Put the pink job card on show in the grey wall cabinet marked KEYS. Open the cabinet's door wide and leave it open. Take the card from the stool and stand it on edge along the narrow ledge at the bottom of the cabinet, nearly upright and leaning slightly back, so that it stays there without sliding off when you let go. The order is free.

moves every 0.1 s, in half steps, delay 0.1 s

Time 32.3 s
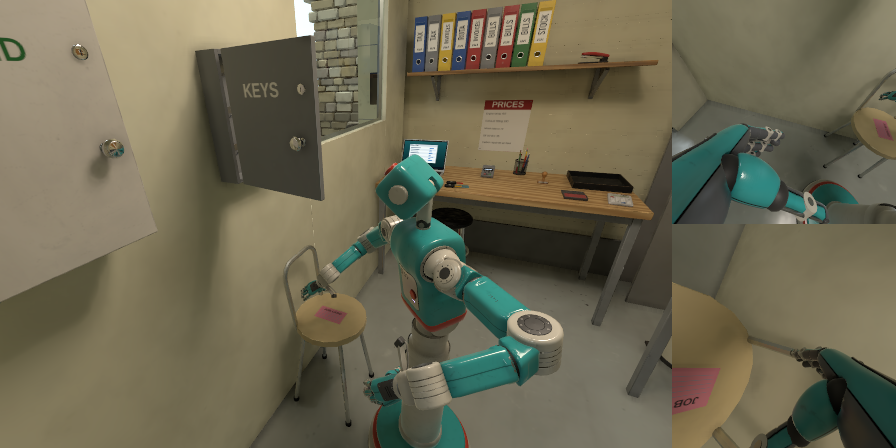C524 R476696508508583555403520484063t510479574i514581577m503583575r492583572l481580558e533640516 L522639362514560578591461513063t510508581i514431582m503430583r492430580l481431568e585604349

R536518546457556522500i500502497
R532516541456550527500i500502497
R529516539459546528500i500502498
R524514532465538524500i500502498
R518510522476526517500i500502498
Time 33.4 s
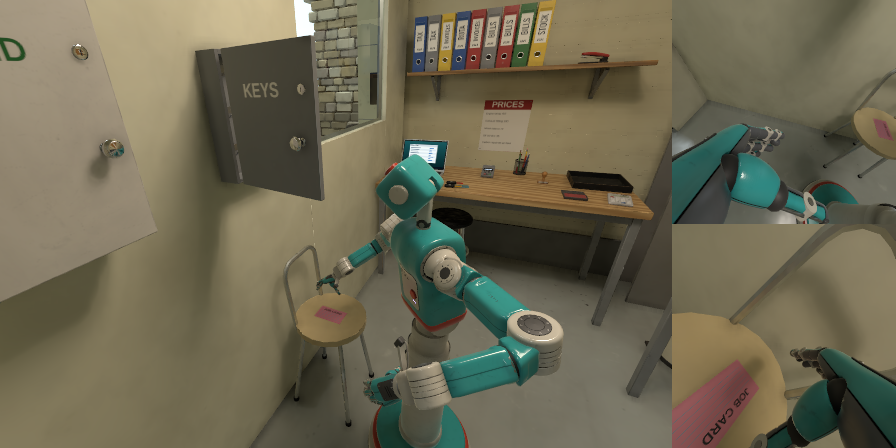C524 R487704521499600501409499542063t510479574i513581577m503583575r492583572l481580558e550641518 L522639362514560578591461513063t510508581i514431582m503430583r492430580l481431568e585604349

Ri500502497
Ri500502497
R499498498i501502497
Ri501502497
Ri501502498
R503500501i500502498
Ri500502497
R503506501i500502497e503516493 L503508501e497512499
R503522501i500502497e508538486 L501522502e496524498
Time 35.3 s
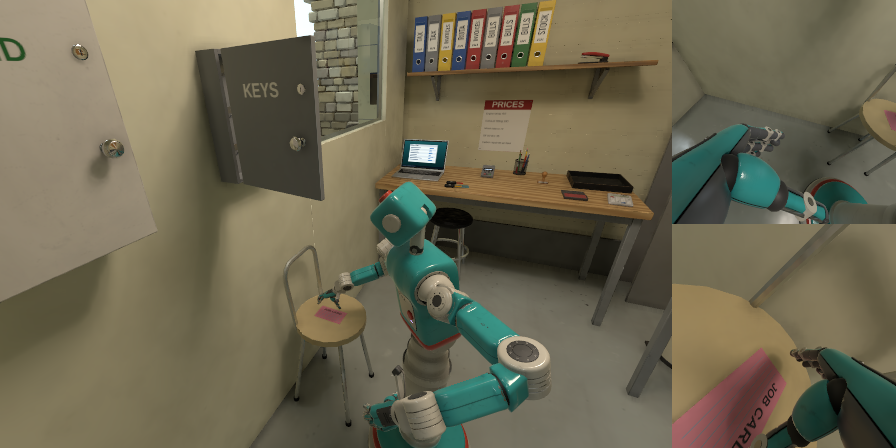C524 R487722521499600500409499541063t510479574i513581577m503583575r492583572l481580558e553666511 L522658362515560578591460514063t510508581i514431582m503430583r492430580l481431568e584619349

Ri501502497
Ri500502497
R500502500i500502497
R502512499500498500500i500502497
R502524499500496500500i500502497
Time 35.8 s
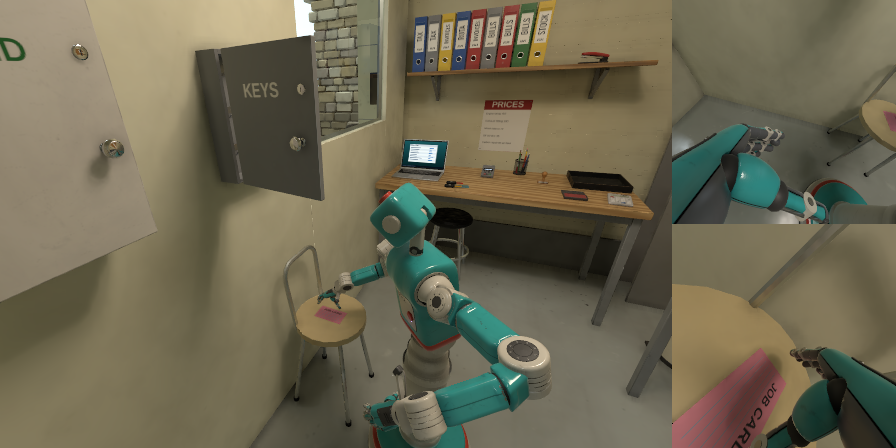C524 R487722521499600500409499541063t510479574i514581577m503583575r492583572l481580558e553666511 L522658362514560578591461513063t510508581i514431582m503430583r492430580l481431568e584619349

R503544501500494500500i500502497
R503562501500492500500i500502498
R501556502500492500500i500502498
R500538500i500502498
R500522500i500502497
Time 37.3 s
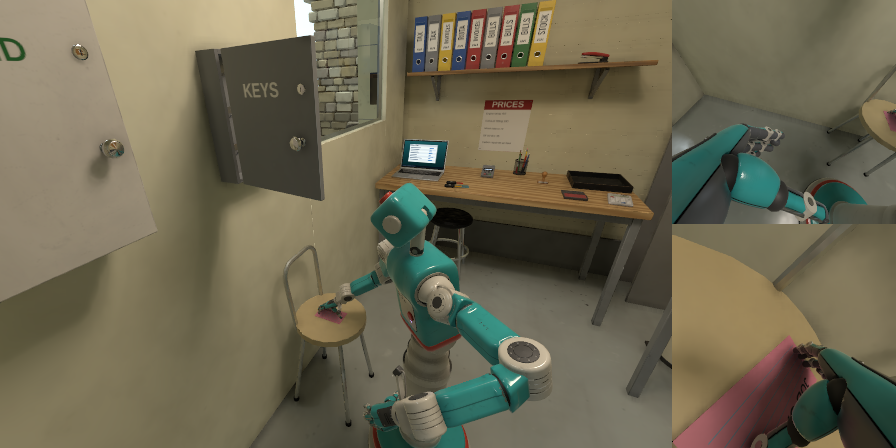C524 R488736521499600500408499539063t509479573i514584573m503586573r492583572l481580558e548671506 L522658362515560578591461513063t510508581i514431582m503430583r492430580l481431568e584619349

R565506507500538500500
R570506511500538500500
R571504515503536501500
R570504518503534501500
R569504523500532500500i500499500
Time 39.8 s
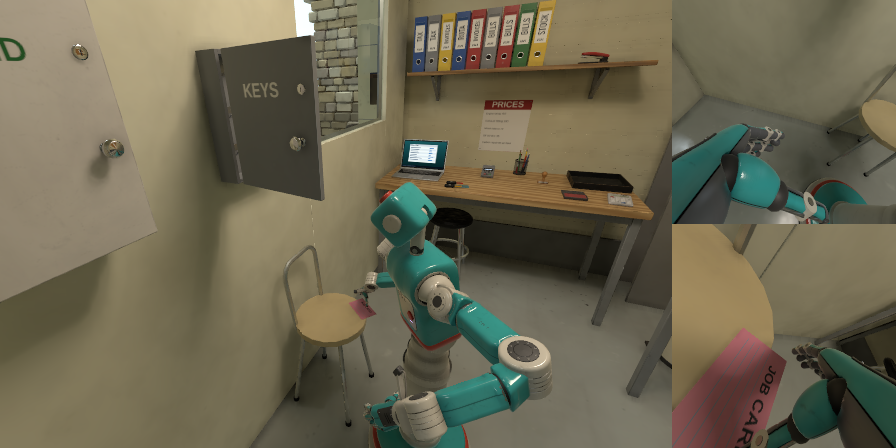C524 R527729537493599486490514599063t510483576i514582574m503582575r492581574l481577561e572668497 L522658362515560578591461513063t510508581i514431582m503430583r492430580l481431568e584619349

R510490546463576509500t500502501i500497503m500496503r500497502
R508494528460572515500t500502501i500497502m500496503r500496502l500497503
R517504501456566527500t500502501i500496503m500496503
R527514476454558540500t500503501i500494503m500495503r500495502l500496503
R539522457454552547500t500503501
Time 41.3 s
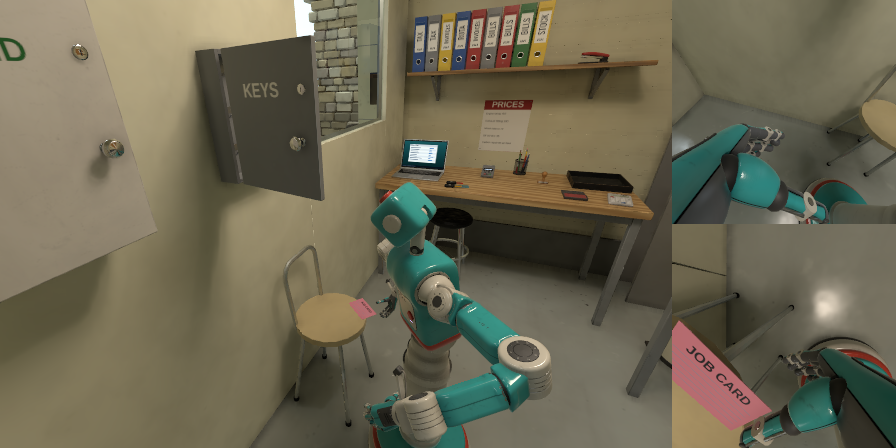C524 R544735529409528469526596509063t510492581i514568582m503570583r492570580l482568568e564671500 L522658362515560578591461513063t510508581i514431582m503430583r492430580l481431568e584619349

hold
Ri500500501
R501502502i500501500
hold
hold
R501500502
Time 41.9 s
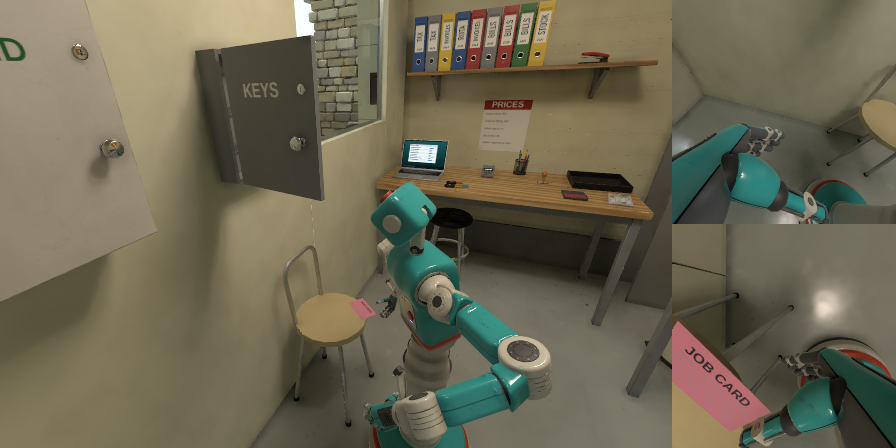C524 R544735529409528469526596509063t510492581i514568583m503570583r492570580l482568568e564671500 L522658362515560578591461513063t510508581i514431582m503430583r492430580l481431568e584619349

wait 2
Rr500496501l500499500
Ri501501500m501500500r500477498l501488504
Rr501462484l503468500
Ri502501500r501463468l505459483
Ri501500500r500479466l503471470
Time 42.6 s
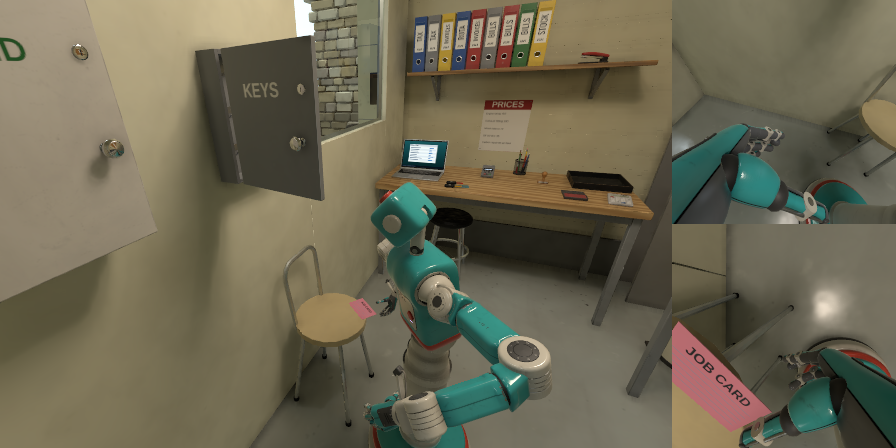C524 R544735529409528469526596509063t510492581i515570582m504570583r494539573l483547571e564671500 L522658362515560578591461513063t510508581i514431582m503430583r492430580l481431568e584619349

Rr500493481l501488472
Rr501499494l500499486
Rr500500498l500500495
Rt500507501i500495501m501490500r500501497l501500498
R496500500
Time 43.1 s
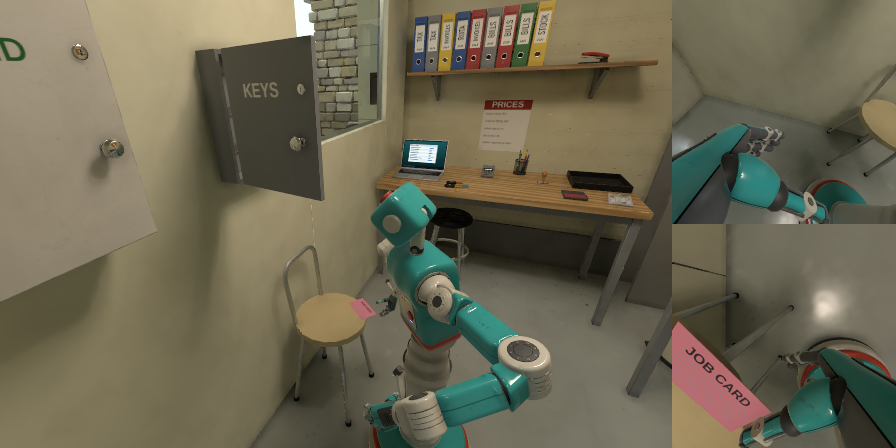C524 R544735529409528469526596509063t510493581i516569582m504569583r493526545l486525540e564671500 L522658362515560578591461513063t510508581i514431582m503430583r492430580l481431568e584619349

R490502499t500512500i500488500m500489499
R485502498t500504500i500498500m500501499
R481502495498498501500t500505500i500498500m500501500r500500498l500500499
R481502495t500505500i500497500m500495500r501500500l500501500
R481502495t500505500i500490500m500488500
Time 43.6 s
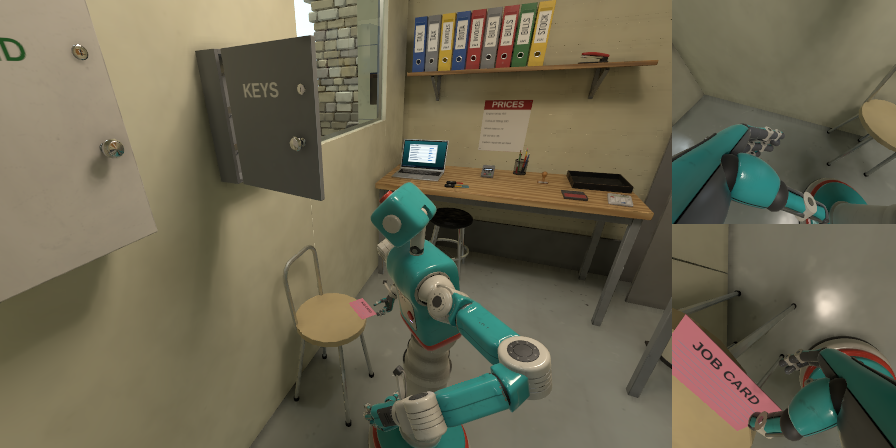C524 R540735528409527468526596509048t510503582i516561583m504561583r493527543l486526539e564672499 L522658362515560578591461513063t510508581i514431582m503430583r492430580l481431568e584619349

R481502495t500504500i500490500r500500501l500500501
R481502495t500509500i500490500m500495500
R482502497t500504500i500495500m500495500
R485500498500498500500t500510500i500493500m500495500
R487500498t500504500i500494500m500495500
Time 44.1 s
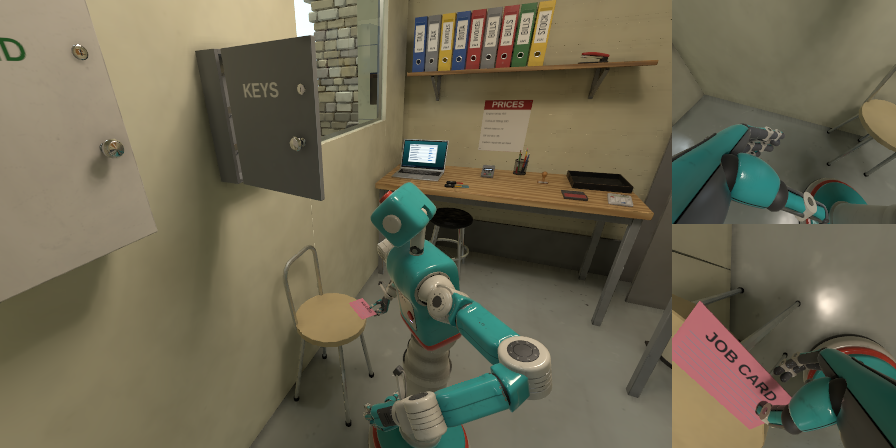C524 R535736527409527468526596509026t510512582i516548583m504548583r493527544l486526540e563674496 L522658362515560578591461513063t510508581i514431582m503430583r492430580l481431568e584619349

R492502498t500505500m500495500
Rt500503499i500496499m500498500
Rt500506499i500497499m500497499r500500499l500500498
Rt500502499i500497499m500499499r500500499l500500499
Rt500503499i500497499m500498499
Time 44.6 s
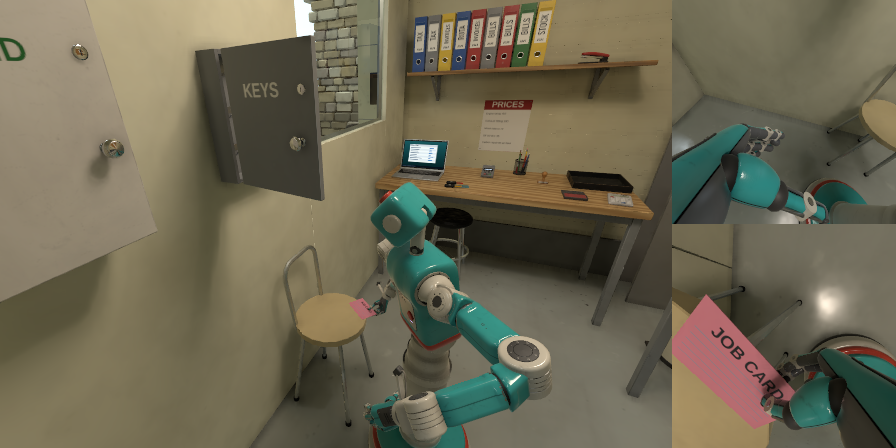C524 R533736526410527467526596509012t510520582i516541583m504543582r493527543l486526539e562674496 L522658362515560578591461513063t510508581i514431582m503430583r492430580l481431568e584619349

Rt500503501i500496501m500496501r500500501l500500501
Rt500502501i500497501m500497501r500500501
Rt500502501i500496501m500496501
Rt500505500i500494499m500495500
Rt500505500m500495500
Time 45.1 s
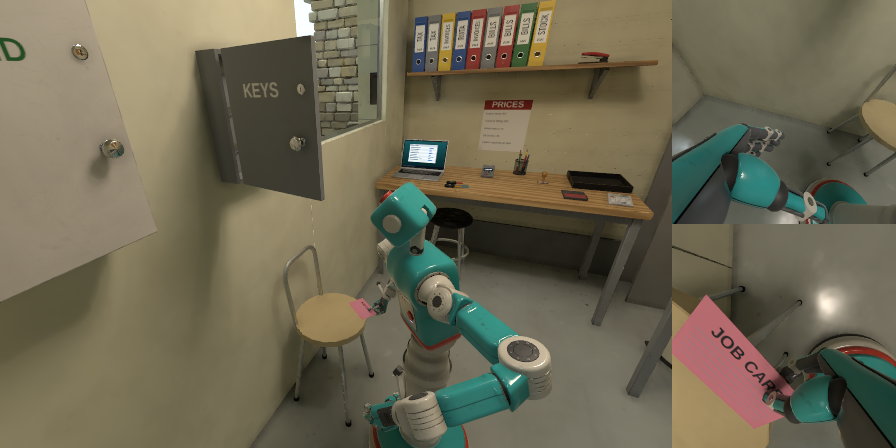C524 R533736526410527467526596509003t510523582i516535583m504537583r493527544l486526539e562674496 L522658362515560578591461513063t510508581i514431582m503430583r492430580l481431568e584619349

Rt500506500m500494500
Rt500505498i499497499m500499499
Rt500506497i498496498m500499498r500500498l501500498
R501498502
R501490502499500503500i499496499
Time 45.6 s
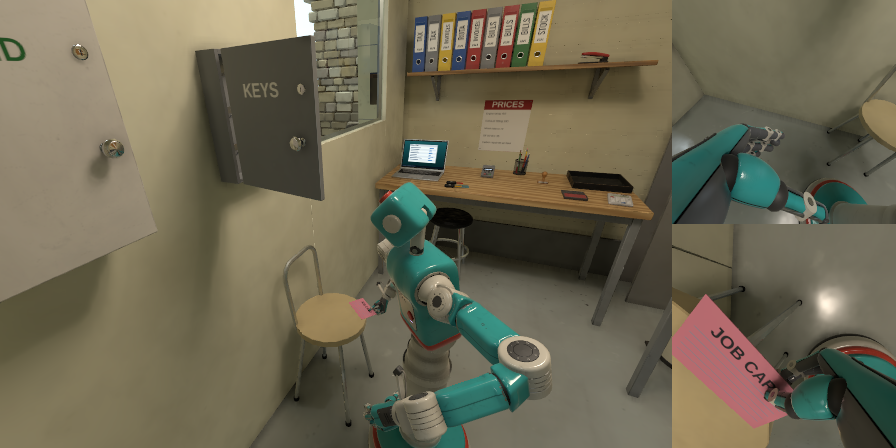C524 R533736526410527467526596509000t510525582i516534583m504535582r493527543l486526539e562674496 L522658362515560578591461513063t510508581i514431582m503430583r492430580l481431568e584619349

R500480500499500506500r500500498l500500499
R500462500496500512500
R501448502493500516500
R503452501495500515500
R503466501496500512500t502505498i499498499r500501500
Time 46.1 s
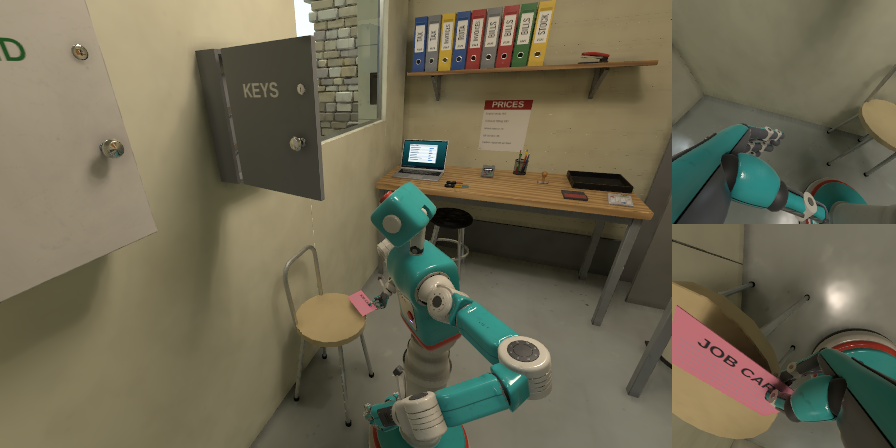C524 R533727526408518467517598506000t509525582i516533583m505535582r494526541l486526537e567674493 L522658362515560578591461513063t510508581i514431582m503430583r492430580l481431568e584619349

R501482502
hold
hold
hold
R493490504503494501500
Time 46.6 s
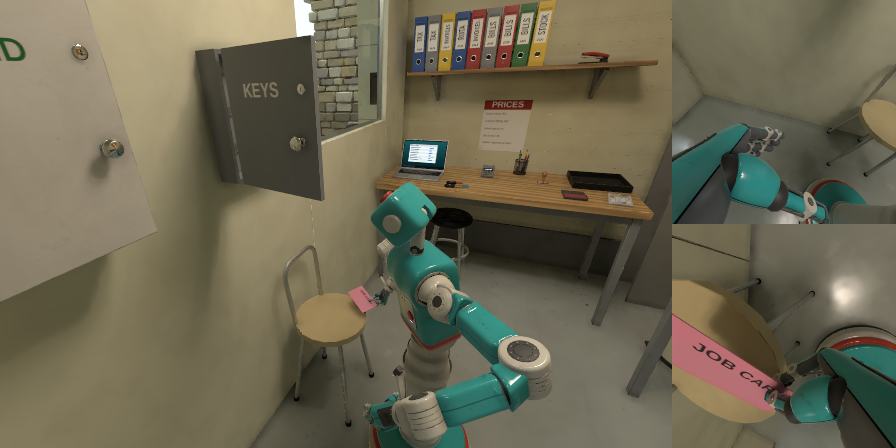C524 R533723526407514466513599505000t509524582i515532582m505535582r494527541l486526537e569673492 L522658362515560578591461513063t510508581i514431582m503430583r492430580l481431568e584619349

R484476508507484500500i500501500l500501499
R469452514512470500500
R453430519517458501500
R443414521524448501500
R437406520528444504500
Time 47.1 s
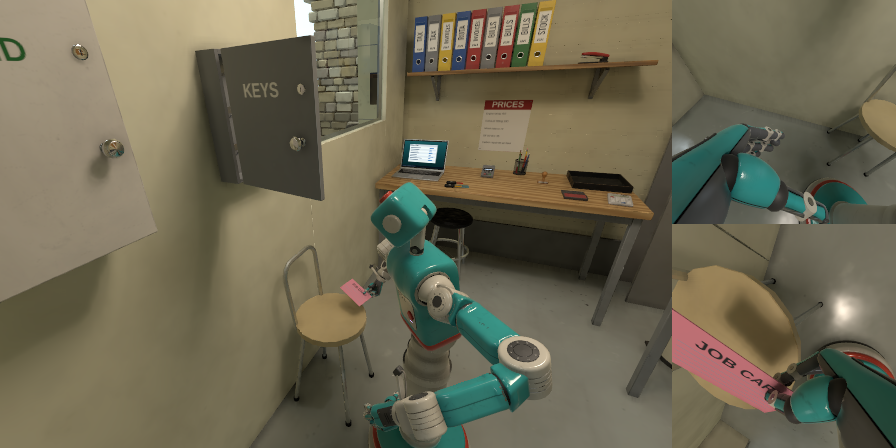C524 R524709530421520442509597522000t510524582i515532583m505535582r494527541l486527536e569670498 L522658362515560578591461513063t510508581i514431582m503430583r492430580l481431568e584619349

R436404514531446504500
R434404508534448505500t503506499i500499500
R434402503537450507500
R432402497539452509500
R433404490541454510500
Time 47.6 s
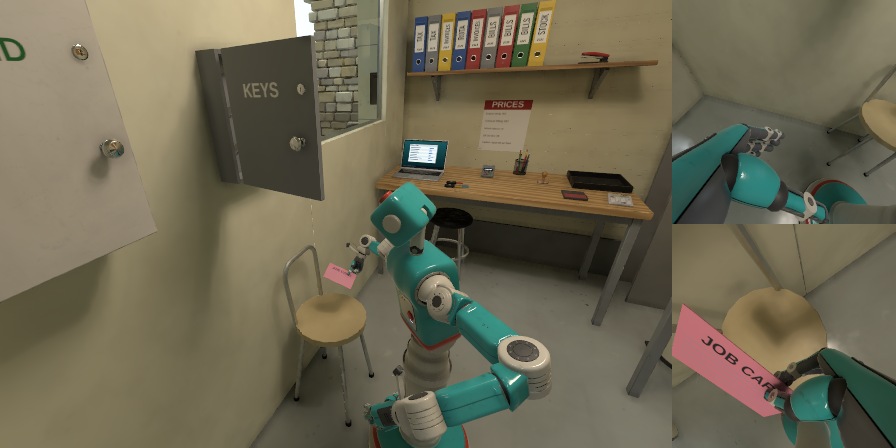C524 R508686531450538422490586549000t511525582i516533583m505535582r494527541l486527536e564664508 L522658362515560578591461513063t510508581i514431582m503430583r492430580l481431568e584619349

R432404485545458512500
R432404478548460513500
R433406471550462512500
R432408467551466511500
R432410462554468511500
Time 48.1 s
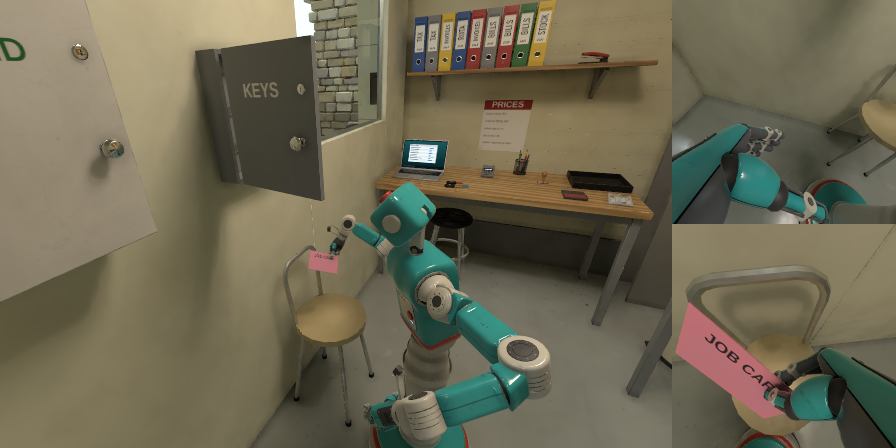C524 R490662525474568432460557572000t511525582i516534583m505535582r494527541l486527536e553654520 L522658362515560578591461513063t510508581i514431582m503430583r492430580l481431568e584619349

R432414458556470510500
R432416455556472510500
R431416453555474509500
R430418456555474509500
R433426459551476506500t500505498i499497499m499499500
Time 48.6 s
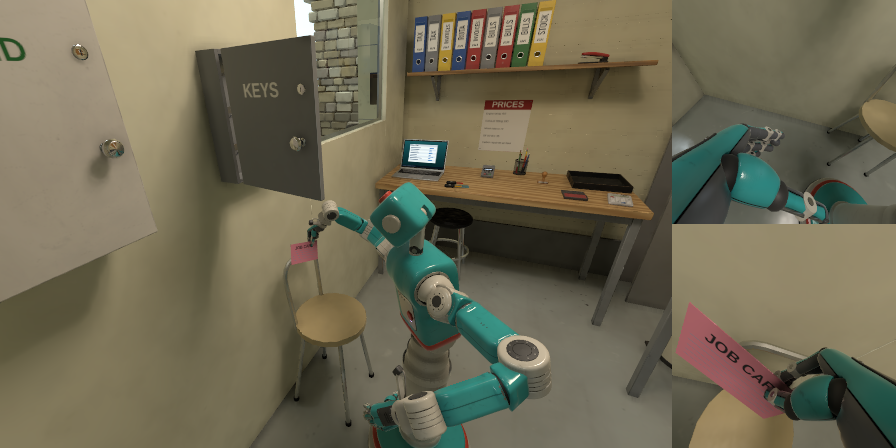C524 R470638514482594473434509575000t511525582i516534583m505535582r494527541l486527536e531632526 L522658362515560578591461513063t510508581i514431582m503430583r492430580l481431568e584619349

R438436465545478505500
R456452475534484505500
R474470485521490504500
R490486495508494502500
R497494499
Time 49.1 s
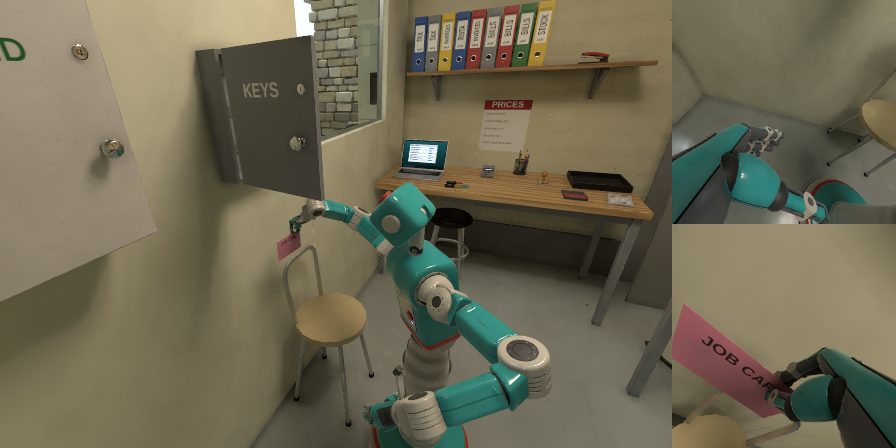C524 R459628508481598496425488565000t510525582i516533583m504536583r494527541l486527536e522620522 L522658362515560578591461513063t510508581i514431582m503430583r492430580l481431568e584619349

hold
hold
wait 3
R504498500
hold
hold
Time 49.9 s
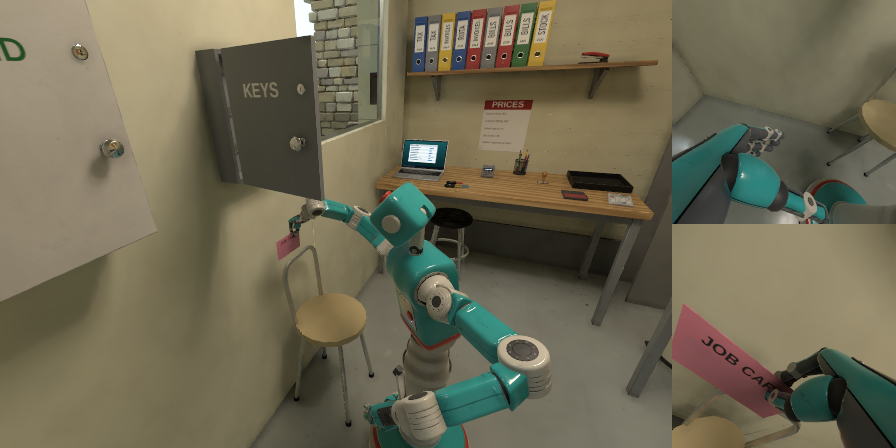C524 R459627508481598496425488565000t510525582i516533583m504536583r494527541l486527536e522619522 L522658362515560578591461513063t510508581i514431582m503430583r492430580l481431568e584619349

hold
R503498501 L503498501
R503492501e499490498 L503492501e499500498
R503484501e499478498 L503482501498500501500e499492498
R503476501e502468499 L503476501e499484498
R503468501e502462499 L503470501e497478499
R503460501e502454499 L503462501e497474499
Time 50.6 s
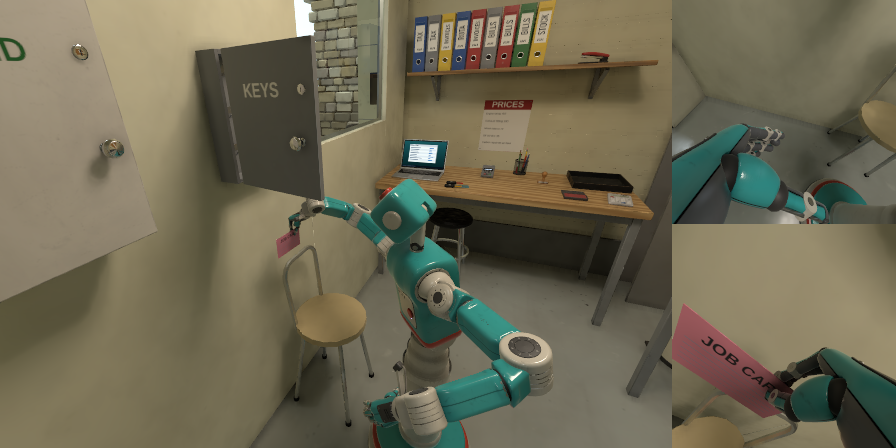C524 R459624508481598496425488565000t510525582i516533583m504536583r494527541l486527536e522616522 L522654362514561578591461514063t510508581i514431582m503430583r492430580l481431568e584616349

R503454501e503446498 L503454501e499470498
R503448501e502440496 L503450501e499466498
R503446501501500502500e502440496 L503446501e499466498
R502450499e502442496 L503450501e499466498
R503456501e501446497 L503456501e499468498
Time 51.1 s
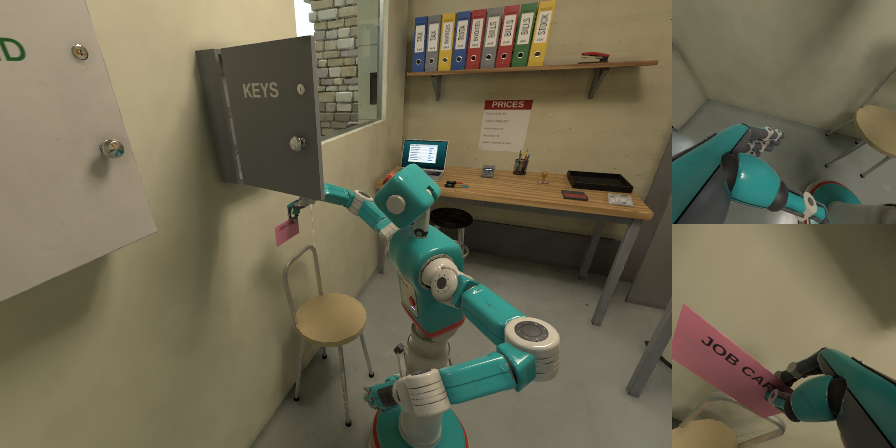C524 R459611508480598496425487565000t510525582i516533583m504536583r494527541l486527536e523602521 L522642362514561578591461514063t510508581i514431582m503430583r492430580l481431568e585607349

R503454501e501446497 L503456501e499468498
R503454501e502444496 L503454501e497466499
R503462501e502452496 L503462501e498470497
R503464501e501456497 L503464501e497474499
R503462501e501454497 L503462501e499474498
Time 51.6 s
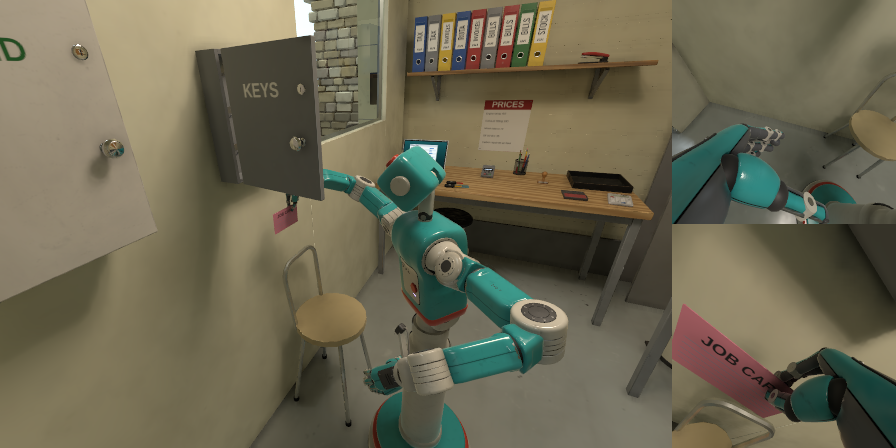C524 R459600508480598496425487565000t510525582i516533583m504536583r494527541l486527536e524589521 L522631362514561578591461514063t510508581i514431582m503430583r492430580l481431568e585597349

R503462501e501452497 L503462501e497472499
R503458501e501450497 L503458501e497470499
R503458501e501448497 L503458501e497468499
R503456501e502444496 L503456501e497466499
R503456501e502446496 L503458501e497466499
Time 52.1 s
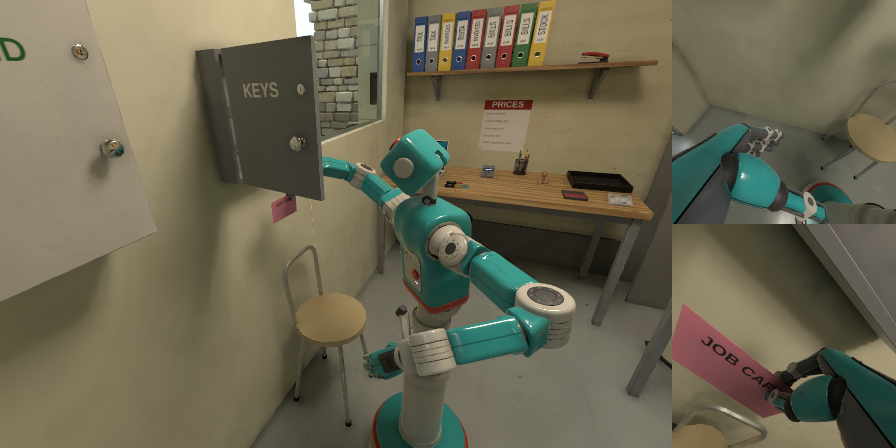C524 R459590508480598496425487565000t510525582i516533583m504536583r494527541l486527536e525577521 L522620362514561578591461514063t510508581i514431582m503430583r492430580l481431568e585588349

R503454501e500446496 L503454501e497466499
R503456501e500448496 L503456501e497466499
R503456501e500446496 L503456501e497466499
R503454501e500446496 L504454502e497466499
R503456501e500448496 L504456502e497468499
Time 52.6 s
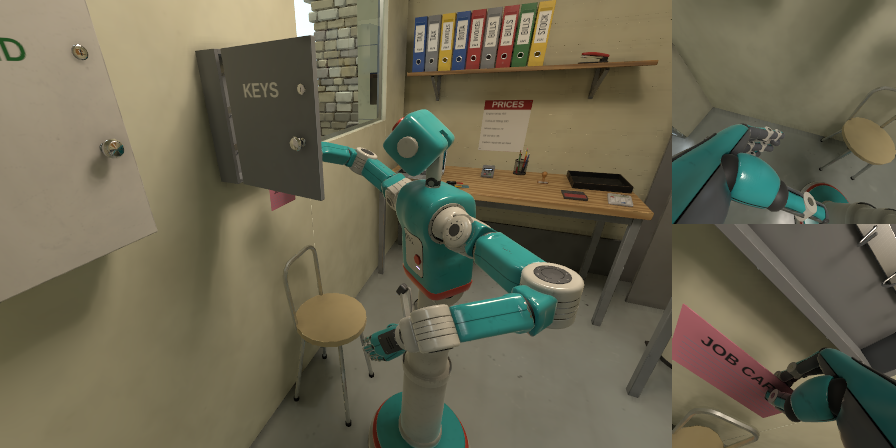C524 R459577508480598496425487565000t510525582i516533583m504536583r494527541l486527536e526560520 L522607362514561578591461514063t510508581i514431582m503430583r492430580l481431568e585576349

R503460501e500452496 L504460500e497470499
R503462501e500454496 L504464500e497470499
R503460501e500452496 L503462501e496470500
R503458501e500450496 L503458501e496468500
R503458501e500450496 L503458501e496468500
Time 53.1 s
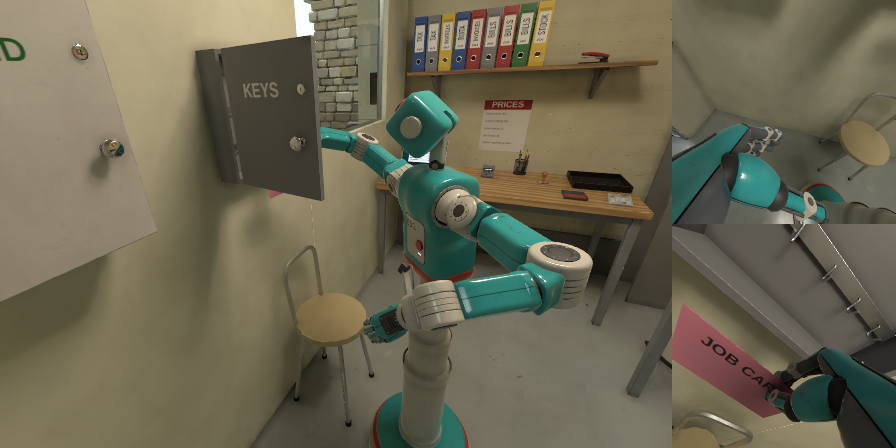C524 R459567508480598496425487565000t510525582i516533583m504536583r494527541l486527536e527550520 L522598362514561578591461514063t510508581i514431582m503430583r492430580l481431568e585568349

R503460501e500452496 L503460501e496468500
R503460501e500450496 L503460501e496468500
R503460501e500450496 L503458501e496468500
R503458501e500450496 L504458502e496468500
R503458501e500450496 L504458502e496466500
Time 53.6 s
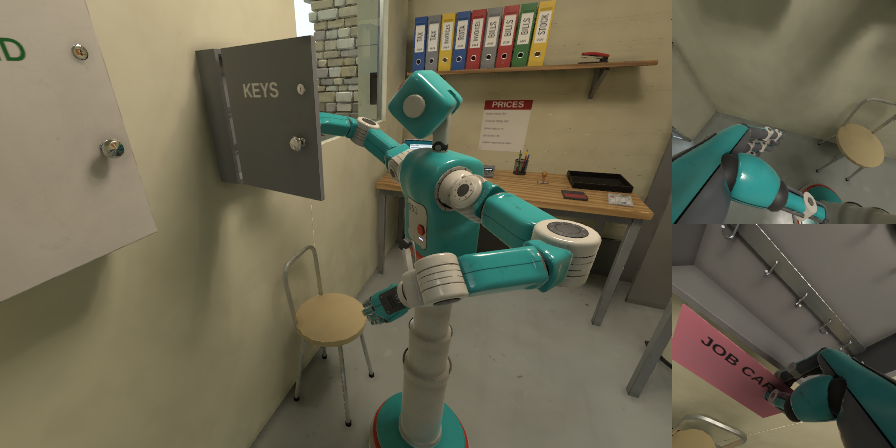C524 R459556508480598496425487565000t510525582i516533583m504536583r494527541l486527536e528538520 L522587362514561578591461514063t510508581i514431582m503430583r492430580l481431568e585559349

R503458501e500450496 L503460501e496466500
R504462500e500452496 L503462501e496468500
R504468500e498456497 L503468501e496470500
R503476501t502505499i499496499e498464497 L503476501e496476500
R503484501e498474497 L503484501e496488500
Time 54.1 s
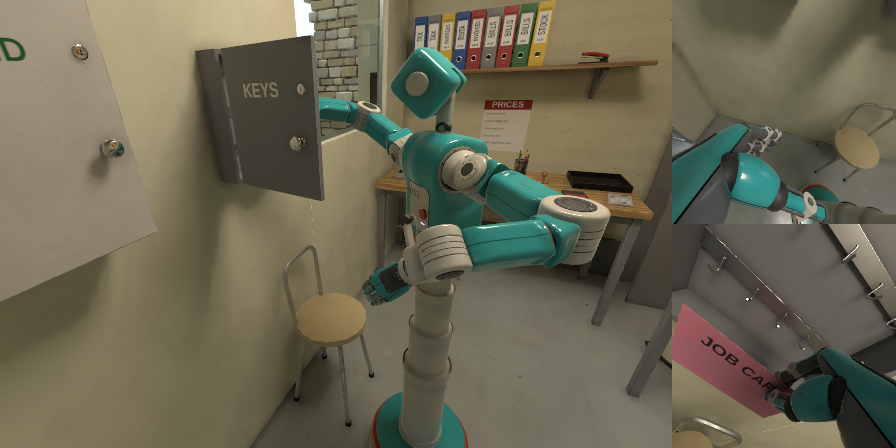C524 R459546508480598496425487565000t510525582i516533583m504536583r494527541l486527536e528526519 L522577362514561578591461514063t510508581i514431582m503430583r492430580l481431568e585549349

hold
hold
hold
hold
R499498506499500498500
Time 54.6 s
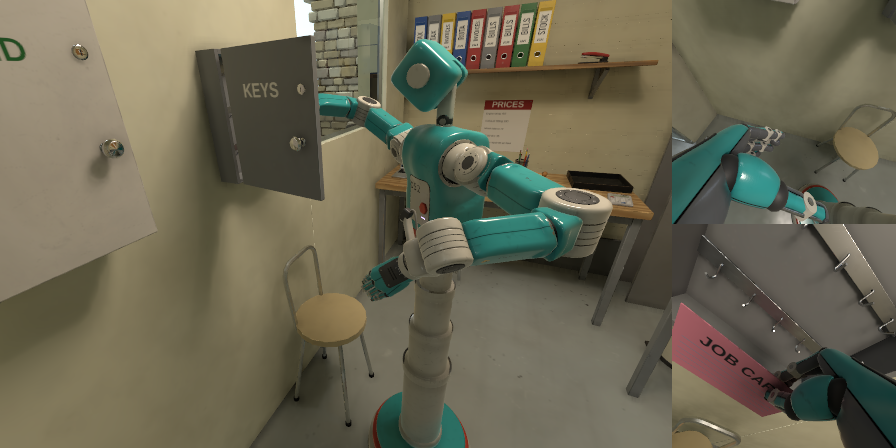C524 R459545508480598496425487565000t510525582i516533583m504536583r494527541l486527536e529523519 L521575362514561578591461514063t510508581i514431582m503430583r492430580l481431568e585547349

R489498509
R479500515501498497500
R469500519500496496500
R464502522500494496500
R463502523500494496500
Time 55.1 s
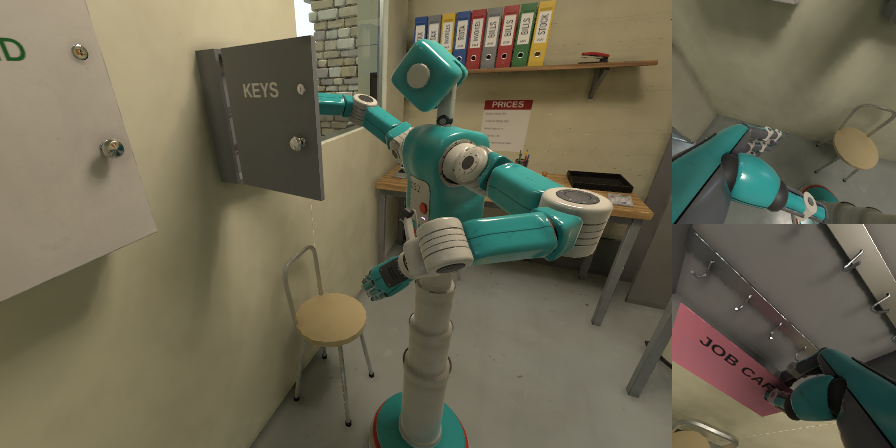C524 R453545512483599495424490564000t510525582i516533583m504536583r494527541l486527536e526521517 L521575362514561578591461514063t510508581i514431582m503430583r492430580l481431568e585547349

R464502525499496494500
R467504523497498495500
R479508515497498495500
R489510509497498495500
R498510504497500495500
